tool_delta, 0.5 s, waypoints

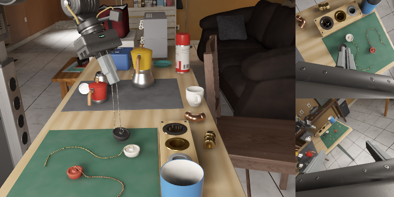R -734 99 650, 80 48 -36, -51 23 -83, 110. L -95 243 711, 37 87 -32, -66 0 -75, 1. Camera 424, -1 39 92, 100 3 0

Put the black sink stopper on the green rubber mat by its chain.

R500500500 L421524575497498505499
